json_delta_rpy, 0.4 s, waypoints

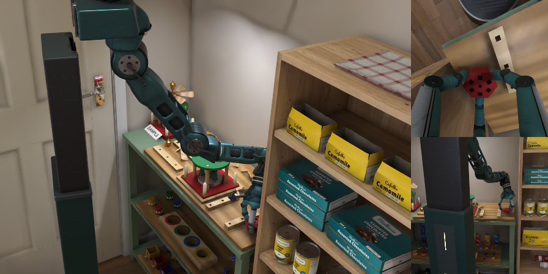R 475 -133 55, -2 0 -100, 62 79 -1, 50, tips 0 -32 152, 29 17 152, -29 17 152. Base. Camera -140 -1405 1193, 27 82 -50, 96 -29 4

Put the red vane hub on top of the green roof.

{"arm": {"position": {"x": 4.6, "y": 86.7, "z": 68.9}, "rotation": {"roll": 1.4, "pitch": 3.9, "yaw": 34.4}, "grip": 0.24, "thumb": {"thumb_x": 0.0, "thumb_y": 24.2, "thumb_z": -10.5}, "index": {"index_x": -29.9, "index_y": -17.3, "index_z": -15.5}, "middle": {"middle_x": 28.8, "middle_y": -16.3, "middle_z": -15.1}}}
